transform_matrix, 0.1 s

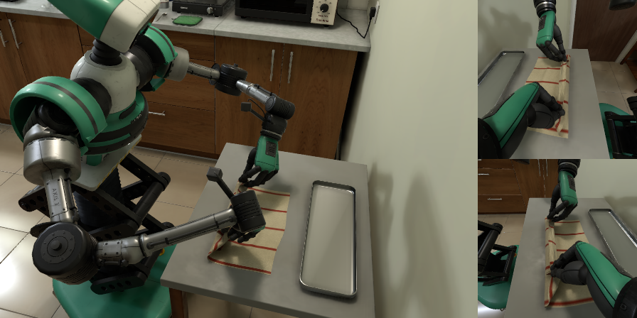R 461 -184 834, -51 5 -86, 37 92 -17, 0, tips 16 45 125, 22 54 127, 2 49 127, -12 47 122, -28 49 109. L 452 9 834, -51 -8 -86, -43 88 18, 0, tips 12 -48 122, 21 -45 124, 2 -52 128, -13 -47 122, -27 -49 110. Base. Camera 641 -802 1505, -20 79 -59, 96 27 3
right matrix: -0.778 0.366 -0.512 0.461 0.400 0.915 0.046 -0.184 0.485 -0.169 -0.858 0.834; gripper: 0.000; thumb: 0.016 0.045 0.125; index: 0.022 0.054 0.127; middle: 0.002 0.049 0.127; ring: -0.012 0.047 0.122; little: -0.028 0.049 0.109
left matrix: -0.745 -0.433 -0.508 0.452 -0.462 0.883 -0.076 0.009 0.481 0.178 -0.858 0.834; gripper: 0.000; thumb: 0.012 -0.048 0.122; index: 0.021 -0.045 0.124; middle: 0.002 -0.052 0.128; ring: -0.013 -0.047 0.122; little: -0.027 -0.049 0.110
base: 0.000 0.000 0.000

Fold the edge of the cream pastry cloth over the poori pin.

right matrix: -0.743 0.398 -0.538 0.469 0.448 0.893 0.042 -0.183 0.497 -0.210 -0.842 0.830; thumb: 0.021 0.088 0.099; index: 0.018 0.025 0.112; middle: 0.006 0.035 0.118; ring: -0.012 0.046 0.122
left matrix: -0.706 -0.467 -0.532 0.461 -0.512 0.856 -0.073 0.010 0.490 0.221 -0.843 0.829; thumb: 0.021 -0.080 0.100; index: 0.018 -0.025 0.112; middle: 0.006 -0.035 0.118; ring: -0.013 -0.048 0.122; little: -0.028 -0.050 0.110
